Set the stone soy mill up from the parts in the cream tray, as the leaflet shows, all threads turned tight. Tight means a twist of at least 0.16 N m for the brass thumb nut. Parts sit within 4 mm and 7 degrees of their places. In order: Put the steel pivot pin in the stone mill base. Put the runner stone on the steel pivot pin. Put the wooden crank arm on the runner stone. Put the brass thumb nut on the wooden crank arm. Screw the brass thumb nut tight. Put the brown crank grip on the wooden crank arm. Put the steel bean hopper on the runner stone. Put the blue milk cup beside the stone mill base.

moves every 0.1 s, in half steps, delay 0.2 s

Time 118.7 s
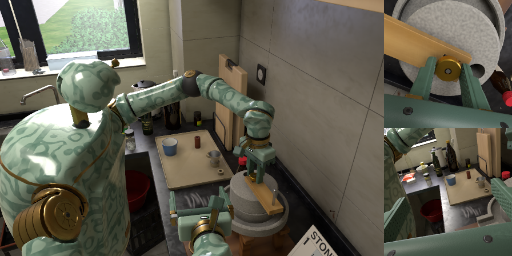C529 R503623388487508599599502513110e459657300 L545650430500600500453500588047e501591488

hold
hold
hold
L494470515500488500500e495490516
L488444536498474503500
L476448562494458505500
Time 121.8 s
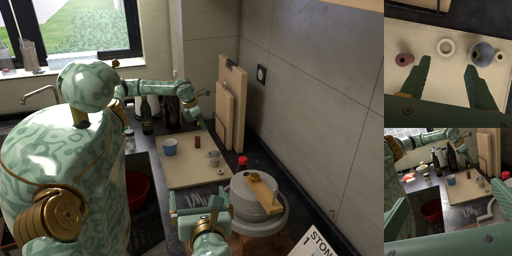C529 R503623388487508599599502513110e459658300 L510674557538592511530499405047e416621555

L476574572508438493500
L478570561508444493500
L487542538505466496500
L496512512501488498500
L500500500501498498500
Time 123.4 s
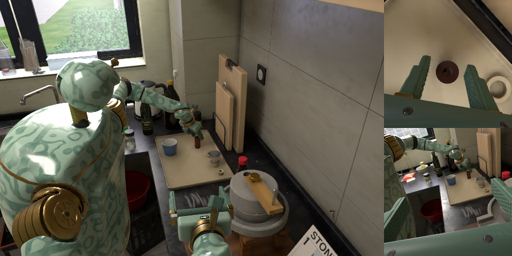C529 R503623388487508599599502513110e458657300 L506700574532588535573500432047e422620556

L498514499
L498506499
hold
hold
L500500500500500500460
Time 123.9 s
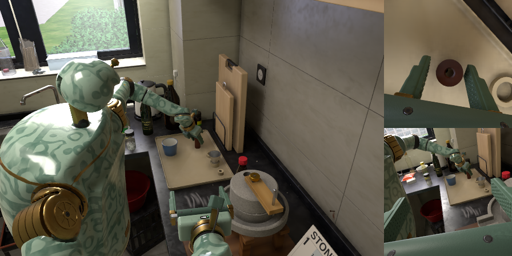C529 R503623388487508599599502513110e458657300 L505704574532588535573500432047e424620556

L500500500500500500460
L500498500500500500462
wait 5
L498500499
hold
hold
hold
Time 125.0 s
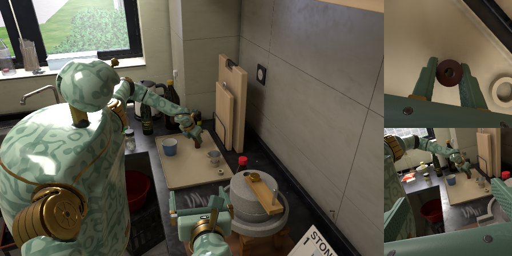C529 R503623388487508599599502513110e458657300 L505704574532588535573500432029e424620556

L502476494
L506452482500502500500
L515444444500512500500
L527442405500522500500
L533440390500526500500
L534438385499526502500
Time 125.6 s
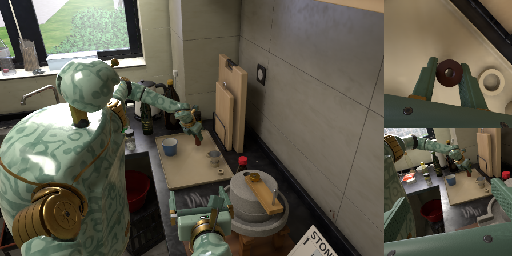C529 R503623388487508599599502513110e458657300 L508694565535588533569500428029e421619556

L534436385499526502500
L534434385500526500500
L533434387500526500500
L534432385499526502500
L534432385497526500500
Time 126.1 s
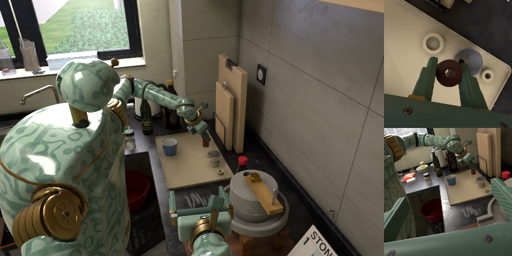C529 R503623388487508599599502513110e459657300 L516676534541588524549500413029e432616556

L534432385498528499500
L532432386500526500500
L531432386500526500500e593460470
L533436387500526500500
L532434386498526499500
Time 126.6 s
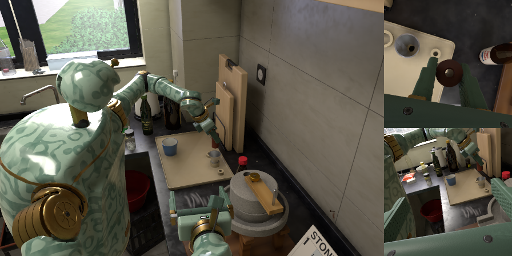C529 R503623388487508599599502513110e459658300 L524658503545588513526501403029e455609551

L531436383498526499500
L531438383498526499500
L531438383500526500500
L533440384500526500500e566452427
L532444381498528499500
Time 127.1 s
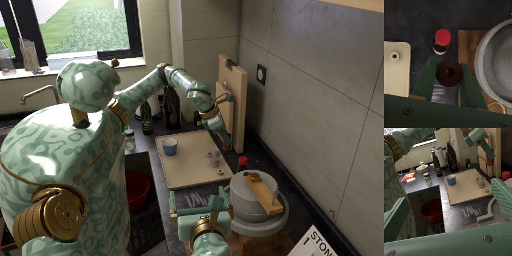C529 R503623388487508599599502513110e459658300 L532641471547588501501501400029e478597535

L531448380498526499500
L534452380498526499500
L534456380500526497500
L533466377500526497500
L533476374498526496500
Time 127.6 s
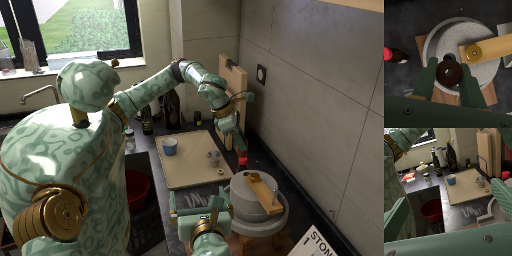C529 R503623388487508599599502513110e459658300 L541627438545589490476501403029e493587510

L534494375498526496500
L532508386500524497500
L520508430498514499500
L508504476
hold
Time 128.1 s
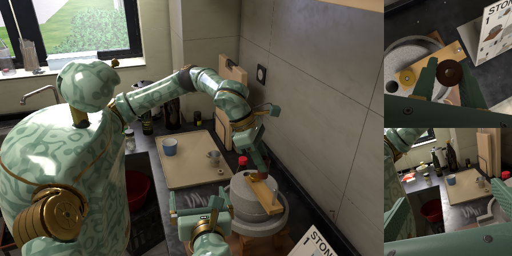C529 R503623388487508599599502513110e459658300 L548625405541589480454501411029e501587484

hold
hold
hold
L515502496
L528506489498502499500
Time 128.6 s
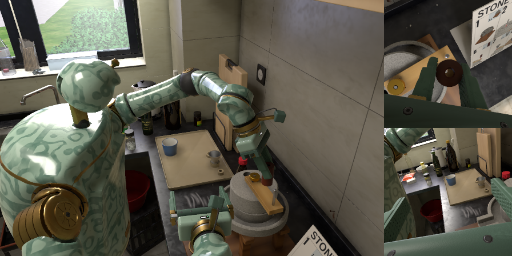C529 R503623388487508599599502513110e459658300 L549625404541588478454500411029e501588484

L527508488
L516508492
L507512498
L500518500
L497524500
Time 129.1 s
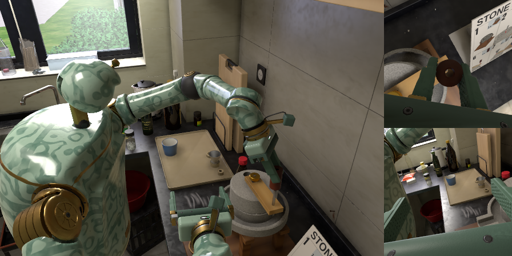C529 R503623388487508599599502513110e459658300 L554627402541588477453499412029e502590480

L497532500
L499536502
L499534502
L499534502
L499532502
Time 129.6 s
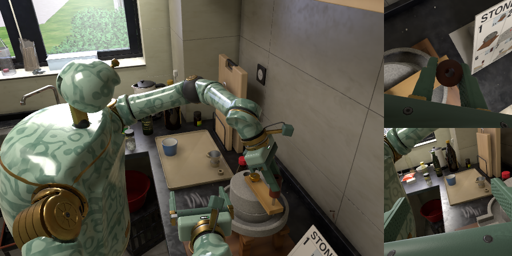C529 R503623388487508599599502513110e459658300 L554635402542588477453499412029e503595481

L497524500
L497514500
L497504500497500498500
L498500499494500498500
L500498500
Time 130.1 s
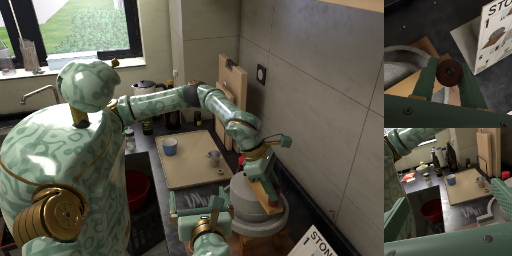C529 R503623388487508599599502513110e459658300 L554642401542588477453499412029e504598482

hold
hold
L500498500498500499519
hold
hold
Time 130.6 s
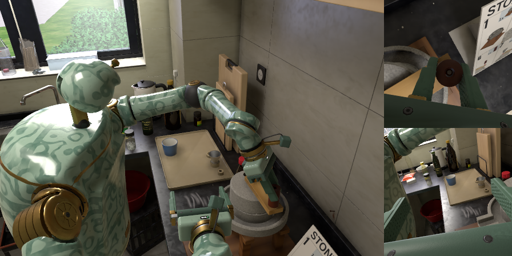C529 R503623388487508599599502513110e459658300 L554642401542587475453497412030e504599483

hold
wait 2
L497502500503500500500
L498504499506500502460
L500502500504500501460
L500500500500500500470
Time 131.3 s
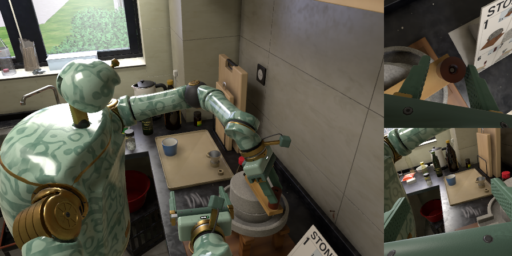C529 R503623388487508599599502513110e459658300 L554642401542587476453498412045e504598482

L499500502500500500500
hold
L496496502
L495494504
L496494502
